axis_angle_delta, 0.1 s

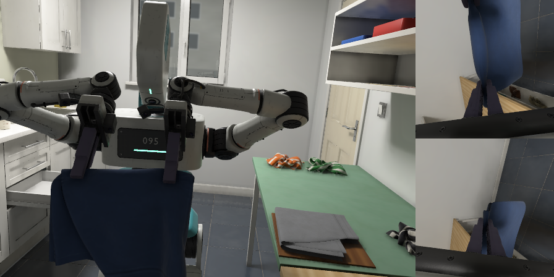R 510 -90 1128, 77 0 -64, -64 0 -77, 10. L 509 92 1128, 77 0 -64, -64 0 -77, 9. Base. Camera 1154 141 1353, -98 3 -20, 2 100 7

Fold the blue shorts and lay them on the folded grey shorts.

right position: 0.0 0.0 0.0; rotation: 0.20 -0.98 -0.08 0.1; gripper: 0.5
left position: 0.0 0.1 0.0; rotation: 0.57 -0.81 -0.11 0.1; gripper: 0.5
base: 0.0 0.0 5.5
